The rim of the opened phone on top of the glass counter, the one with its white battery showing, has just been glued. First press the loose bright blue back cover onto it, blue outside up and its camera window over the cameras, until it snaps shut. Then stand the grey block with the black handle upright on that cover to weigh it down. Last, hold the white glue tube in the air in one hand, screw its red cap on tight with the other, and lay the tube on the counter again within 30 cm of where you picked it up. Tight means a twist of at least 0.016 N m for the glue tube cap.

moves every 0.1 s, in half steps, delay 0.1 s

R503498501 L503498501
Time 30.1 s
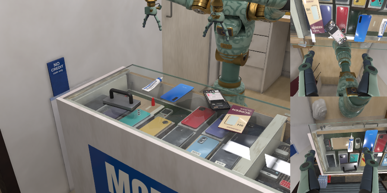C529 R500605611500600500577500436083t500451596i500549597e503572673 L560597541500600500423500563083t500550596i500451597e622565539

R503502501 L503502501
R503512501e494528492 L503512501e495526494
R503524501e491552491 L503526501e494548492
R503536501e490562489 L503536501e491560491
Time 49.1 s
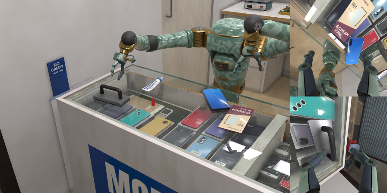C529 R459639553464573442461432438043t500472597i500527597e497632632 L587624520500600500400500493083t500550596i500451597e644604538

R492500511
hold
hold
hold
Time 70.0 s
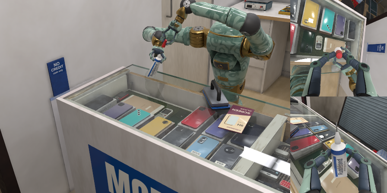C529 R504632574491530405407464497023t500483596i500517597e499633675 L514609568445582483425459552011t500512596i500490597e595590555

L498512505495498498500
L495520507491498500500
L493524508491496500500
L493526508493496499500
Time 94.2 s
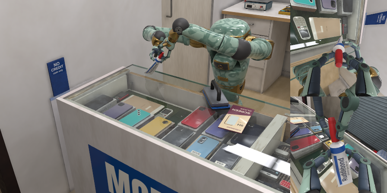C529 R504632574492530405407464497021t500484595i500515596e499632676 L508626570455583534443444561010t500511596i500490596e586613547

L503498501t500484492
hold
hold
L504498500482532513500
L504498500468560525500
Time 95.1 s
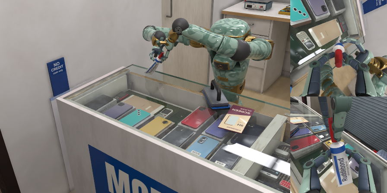C529 R504632574492530405407464497021t500484595i500515596e499632676 L508626570455583534470451582010t500510596i500490596e586614547

L504498500478536515500
L504498500462568527500
L504498503473552522500
L503498501489520510500
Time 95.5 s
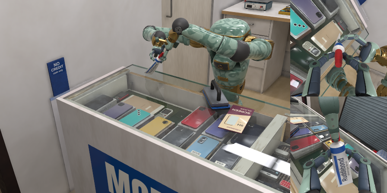C529 R504632574491530405407464497021t500484595i500515596e499632676 L508626570455583533501463593010t500510596i500490596e585615547

L504498500
hold
L504498500496506502500
L503498501480536514500
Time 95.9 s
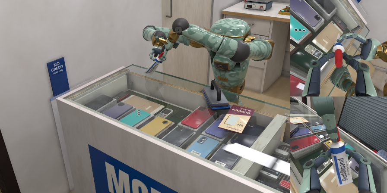C529 R504632574492530405407464497021t500484595i500515596e499632676 L508626570455583533506466594010t500510596i500490596e585615547

L503498501466564526500
L504498500474550519500
L504498500489520510500
hold
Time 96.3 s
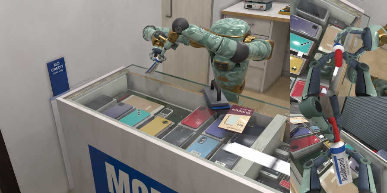C529 R504632574491530405407464497021t500484595i500515596e499632676 L508626570455583533539485591010t500510596i500490596e585616547

hold
L503498501486528511500
L503498501474550519500
L504498500480538514500
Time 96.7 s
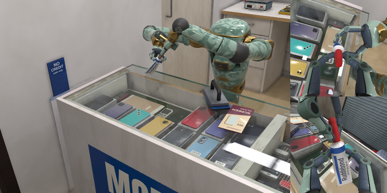C529 R504632574491530405407464497021t500484595i500515596e499632676 L508626570455583534552494585010t500511596i500490596e585616547

L504498500492514506500
hold
hold
L504498500486528511500
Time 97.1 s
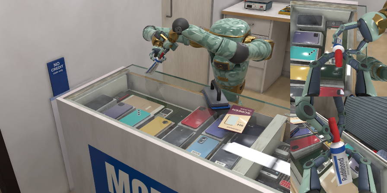C529 R504632574491530405407464497021t500484595i500515596e499632676 L508626570455583533561501579010t500510596i500490596e585617547

L504498500472550520500
L503498501478538515500
L504498503492516506500
hold
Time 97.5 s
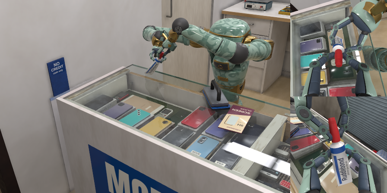C529 R504632574491530405407464497021t500484595i500515596e499632676 L508626570455583533577517562010t500511596i500490596e584617547

L504498500
L504498500499504503500
L504498500486526511500
L504498500474548519500
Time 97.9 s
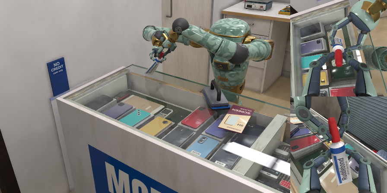C529 R504632574491530405407464497021t500484595i500515596e499632676 L508626570455583534580520557010t500510596i500490596e584617547

L503498501480538514500
L503498501492514506500
hold
hold
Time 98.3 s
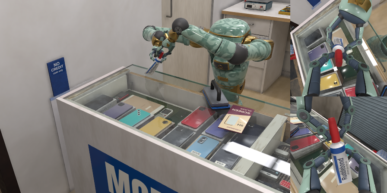C529 R504632574491529405407464497021t500484595i500515596e499632676 L508626570455583534587532537010t500511596i500490596e584618547

L504498500486528511500
L504498500472552520500
L504498500478538515500
L504498500492514506500
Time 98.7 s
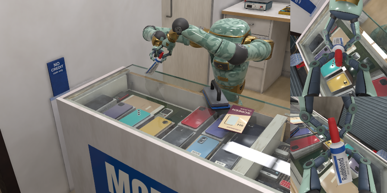C529 R504632574491529405407464497021t500483595i500515596e499632676 L508626570455583533589543513010t500511596i500490596e584618547

hold
Lt500487494i500519491
Lt500492497i500512495
Lt500497499i500504499
Lt500501500i500499500
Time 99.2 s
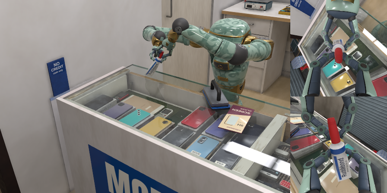C529 R504632574492530405407464497021t500484595i500515596e499632676 L508626570455583533589544510009t500510596i500490596e584618547

Lt500503500i500497500
Lt500505500i500496500
Lt500515500i500486500
Lt500513500
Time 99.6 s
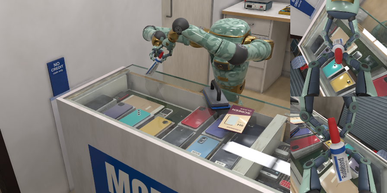C529 R504632574492530405407464497021t500484595i500515596e499632676 L508626570455583533589544510014t500512596i500487597e584618547

Lt500509500i500490500
hold
hold
hold
hold
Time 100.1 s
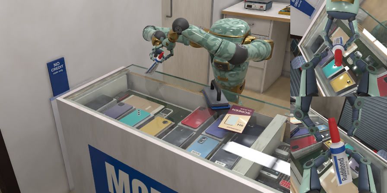C529 R504632574492530405407464497021t500484595i500515596e499632676 L508626570455583533589544510040t500525596i500475597e584618547

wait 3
R503500501507500501500t500530482i500461465 L506494499
R503504501518498500500 L508490498
R500508504535498499500 L510486497
R499514507550496498500 L513484494
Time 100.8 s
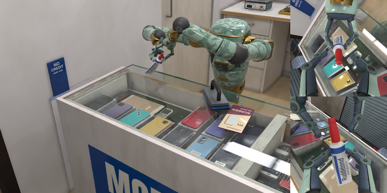C529 R504633574492538408407465493021t500484595i500515596e499631675 L509624570455583533589544510040t500525596i500475597e584618547

R499520507561494497500 L518482491
R498524510565494497500 L522480489
R497530512565492497500 L527480487
R495536513567492496500 L531482487
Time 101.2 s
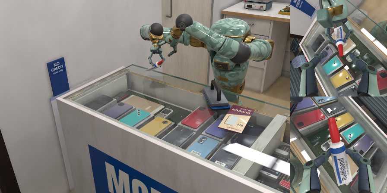C529 R503639576497575434407474475021t500484595i500515596e496628666 L512621568455583533589544510040t500525596i500475597e586616546

R496542511567492496500 L539486485
R495548509564494498500 L544490485
R495556509552494497500e498496450 L542496486
R498562510538496497500 L540498487
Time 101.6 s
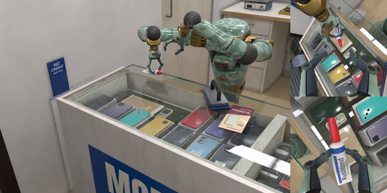C529 R502649579502597475408492462021t500484595i500515596e495625652 L520618564455583533589544510040t500525596i500475597e592616542

R497556508522498500500 L535498490
R500544504512500501500 L528498493
R502526504 L520498495
R503510501500500500500 L513500496
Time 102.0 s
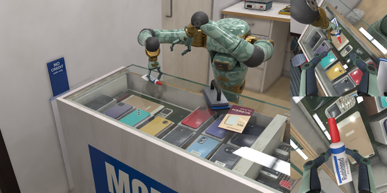C529 R501661581504599490408500460021t500484595i500515596e495627647 L526618562455583533589544510040t500525596i500475597e597617539

R503502501 L508500498
L505498502
hold
hold
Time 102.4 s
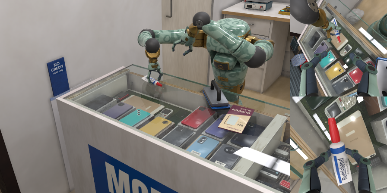C529 R501662581504599490409499460021t500484595i500515596e495628648 L527618562455583533589544510040t500525596i500475597e598618538

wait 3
L500500500
hold
L503498501
hold
hold
Rt500517494i500475487
Rt500501500i500499500
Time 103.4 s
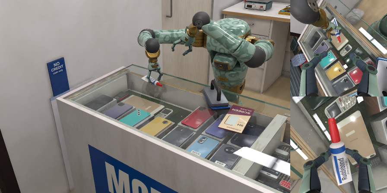C529 R501662581504599490408499460021t500484595i500515596e495628648 L527618562455583533589544510040t500525596i500475597e598617538

Rt500498500i500502500
Rt500496500i500504500
Rt500493500i500508500
Rt500492500i500508500
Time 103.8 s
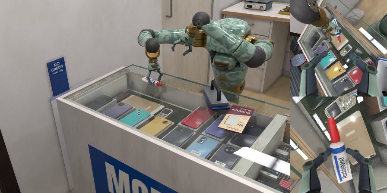C529 R501662581504599490408499460026t500481596i500518597e495628648 L527618562455583533589544510040t500525596i500475597e598617538

Rt500496500i500506500
hold
Rt500500501
hold
hold
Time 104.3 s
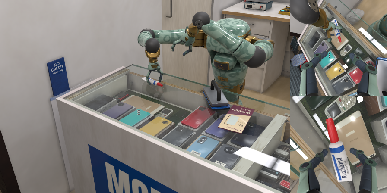C529 R501662581504599490408499460040t500474597i500526597e495628648 L527618562455583533589544510040t500525596i500475597e598617538

R503496501
R503480501
R503458501
R503438501
R503426501
